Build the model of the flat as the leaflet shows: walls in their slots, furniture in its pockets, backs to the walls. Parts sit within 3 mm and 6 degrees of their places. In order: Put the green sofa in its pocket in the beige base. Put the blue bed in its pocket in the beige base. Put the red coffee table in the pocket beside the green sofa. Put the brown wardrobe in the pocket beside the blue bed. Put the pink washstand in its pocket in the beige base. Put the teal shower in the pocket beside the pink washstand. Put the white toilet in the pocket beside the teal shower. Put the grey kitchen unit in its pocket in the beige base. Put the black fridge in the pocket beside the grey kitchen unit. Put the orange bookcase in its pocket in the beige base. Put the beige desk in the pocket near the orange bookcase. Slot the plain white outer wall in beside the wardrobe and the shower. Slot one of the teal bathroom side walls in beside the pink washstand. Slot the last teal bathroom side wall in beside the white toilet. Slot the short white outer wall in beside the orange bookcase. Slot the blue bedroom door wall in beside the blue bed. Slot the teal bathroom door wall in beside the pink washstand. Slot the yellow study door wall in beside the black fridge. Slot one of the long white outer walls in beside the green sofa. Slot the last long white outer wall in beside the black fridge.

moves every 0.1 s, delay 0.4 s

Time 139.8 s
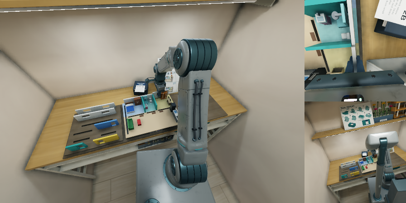C550 R514643390499600500473500596008e532533320

R500506500
R500505500
hold
hold
R500500500
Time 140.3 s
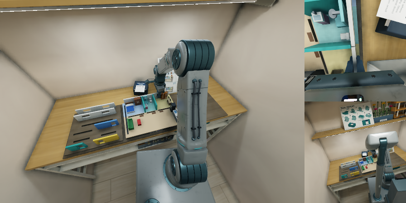C550 R514646390499600500473500596008e531534322

hold
hold
hold
R500500500500500500506
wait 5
R500498500
R500490500
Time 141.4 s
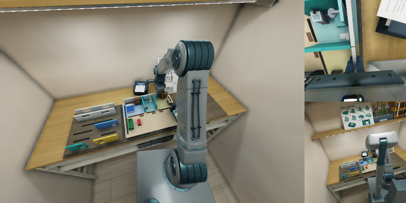C550 R514646390499600500473500596008e531534322

R500477500
R499459500
R496447497
R481450486
R464463473
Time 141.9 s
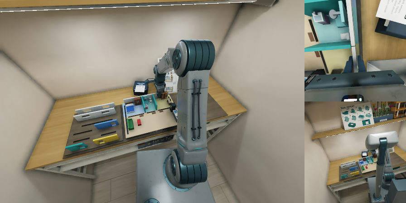C550 R514642390499600500473500596014e532533320

R450481464
R446495460
R444505460
R444508460
R444509459
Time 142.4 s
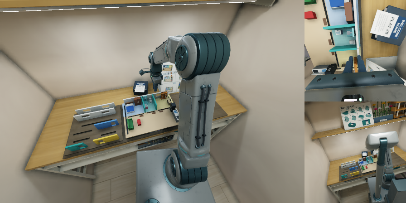C550 R501621381499600500473500596014e529525306

R445509459
R445509459
R444509460
R444509460
R445509460
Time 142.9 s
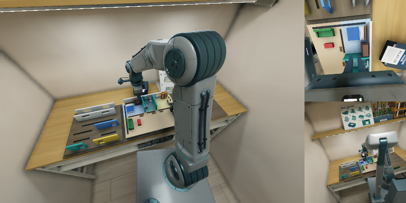C550 R473625360500600500473500596014e521524300

R446510460
R447511462
R454511467
R463512473
R476512482
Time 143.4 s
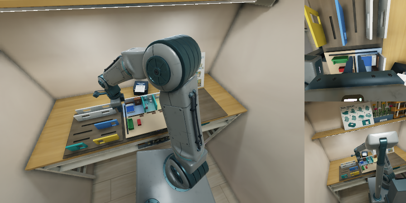C550 R443630337500600499473500596014e510526299

R487511490
R495506497
R499502499
hold
hold
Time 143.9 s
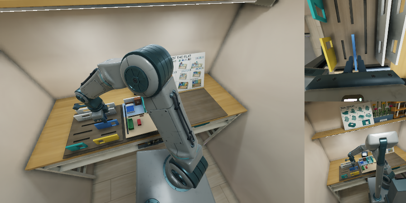C550 R429636327500600499473500596014e499531300

R501510500501500500510
R500519500
R500522500
R500517501
R501509500
hold
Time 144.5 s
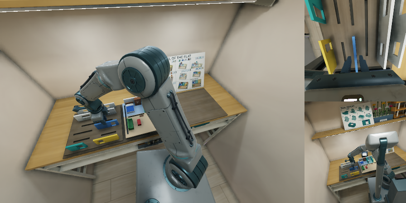C550 R429640327499600500473500596024e497532301

hold
R500500500
hold
R500500500500500500483
hold
hold
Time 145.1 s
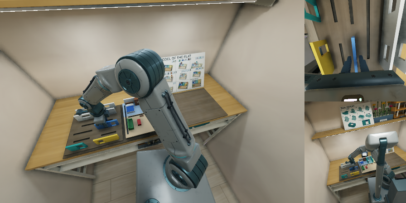C550 R429645327499600500473500596024e496534302

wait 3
R500494500
R501487500
R504475502
R512466505
R529463513
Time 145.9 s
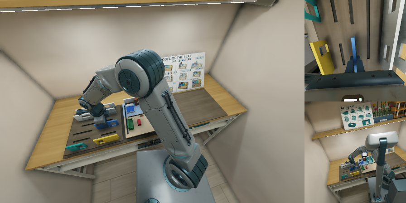C550 R429644327500600500473500596007e496533302

R546467520
R559476526
R563486527
R564497527
R561506526
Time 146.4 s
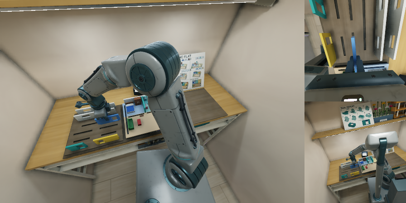C550 R442627333499600500473499596007e508526297

R548517522
R533526515
R517526507
R507520502
R501510500
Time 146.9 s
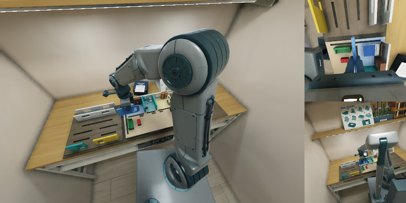C550 R470630345499600500473499596007e521521293

hold
hold
hold
R500500500
hold
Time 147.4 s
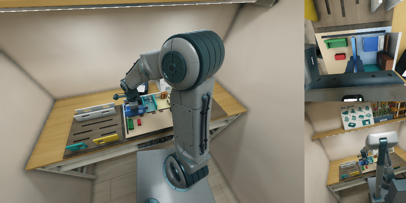C550 R473637347499600500473500596007e521523297

hold
R500500500
R499501501499499500500
R499503502
R500504502
R500505500
R500505500
R500506500
R500505500e495501500
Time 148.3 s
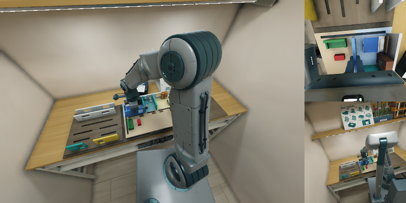C550 R473638347499600499472500596007e520523298

R500505500
R500505500
R501504500
hold
R500502500
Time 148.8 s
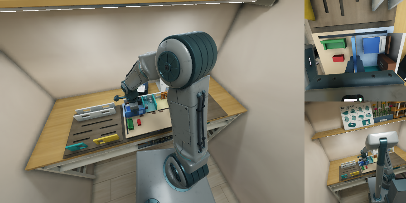C550 R473641347499600500472500596007e519524299

hold
hold
R500500500
hold
hold
hold
R500500500500500500517
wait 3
R500496500
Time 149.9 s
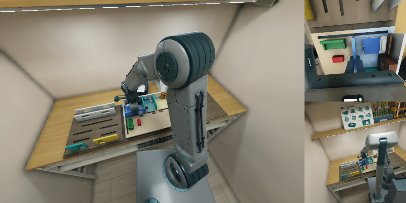C550 R473641347499600500473500596007e518524300

R500488500
R498475498
R491462493
R479458485
R464470474
